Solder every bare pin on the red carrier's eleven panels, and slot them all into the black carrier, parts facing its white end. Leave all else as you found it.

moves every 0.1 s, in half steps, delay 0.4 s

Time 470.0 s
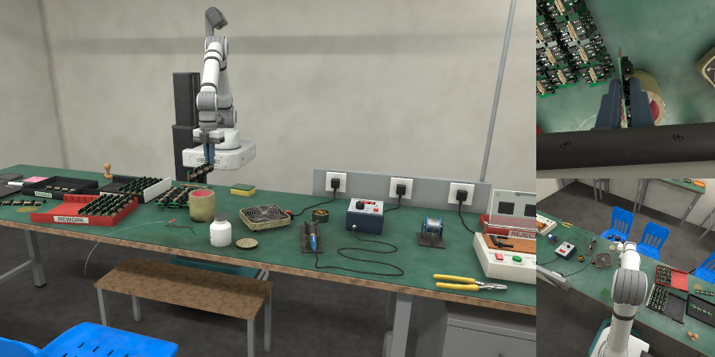C518 R449601607500600500594500466008e449493686

B561501502
B560501501
B560500501
B560500501
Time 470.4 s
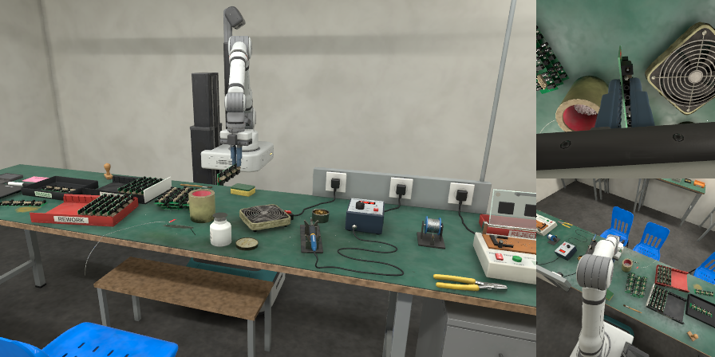C518 R476601599500600500594500467008e474493678

B559501502
B559501503
B558500501
B556500501
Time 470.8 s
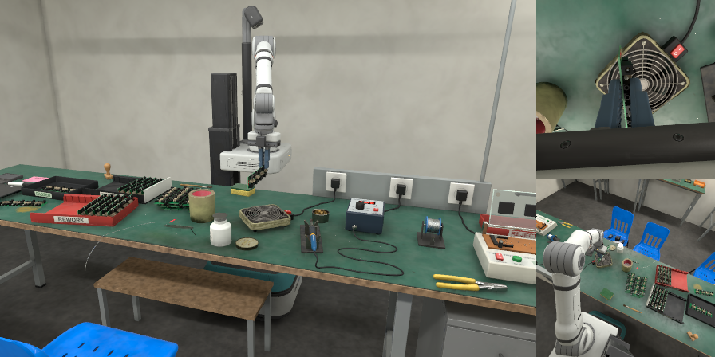C518 R502601592500600500595500468008e500493671

B555500502
B555500502
B554501502
B552501503
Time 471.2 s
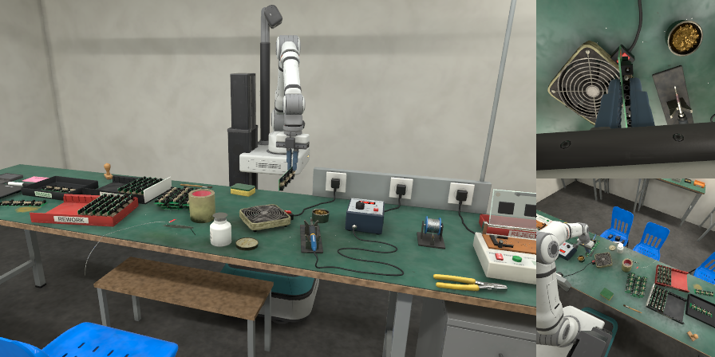C518 R527601586500600500595500469008e524493664

B550501502
B548501501
B547501500
B545501500
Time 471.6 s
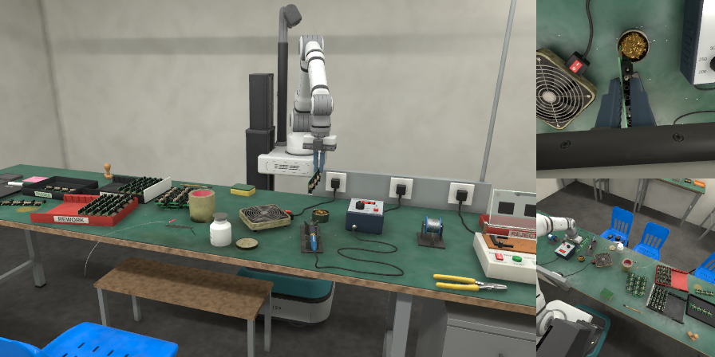C518 R551601580500600500595500469008e547493658

B543501500
B541501499
B539501499
B537501499
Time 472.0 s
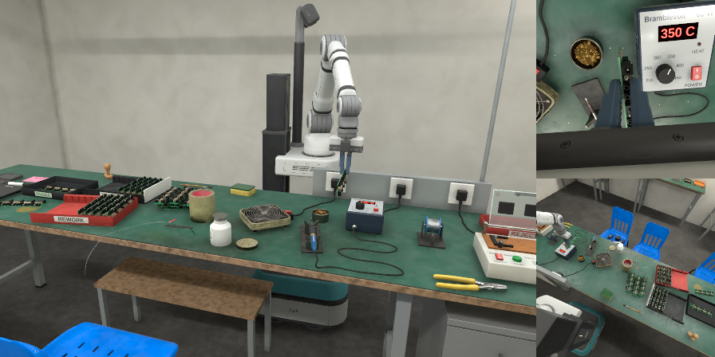C518 R572601574500600500595500470008e568493653

B535501499
B533501499
B531501498
B528501497
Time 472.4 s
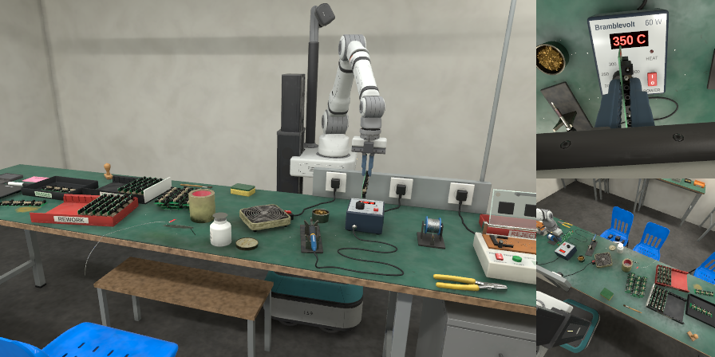C518 R590601570500600500596500471008e586493649

B525501496
B523501496
B521501497
B518501497
